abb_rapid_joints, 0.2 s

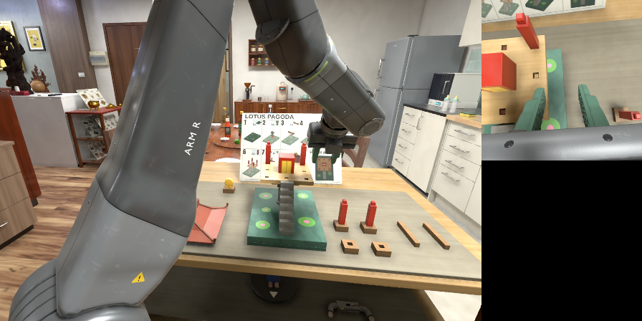R joints 47 33 86 -142 -42 -71, 567 -340 1070, 57 -1 -82, -1 -100 0, 40. Torso joints 473. Base. Camera -97 -183 1299, 93 11 -34, 11 -99 0
MoveAbsJ [47.4,33.4,85.8,-142.0,-41.8,-71.3], vmax, fine, tool0;
g_MoveTo 39.9;
Set_torso [472.6];
Set_base [0.0,0.0,0.0];

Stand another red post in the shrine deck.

MoveAbsJ [52.1,34.2,89.6,-138.7,-41.1,-79.9], vmax, fine, tool0;
Set_base [0.0,-0.1,0.0];
